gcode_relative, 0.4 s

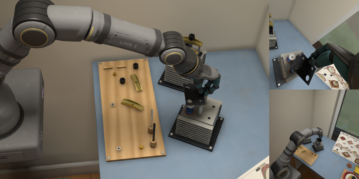R 630 -18 195, 0 1 -100, 100 2 0, 0, tips 13 34 104, 20 45 105, 5 44 105. Base. Camera 355 -720 1071, 8 64 -77, 99 -12 0

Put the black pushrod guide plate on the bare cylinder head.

G91 G1 X22.1 Y-3.5 Z0.9 A-0.3 B0.0 C-15.2 S0.0
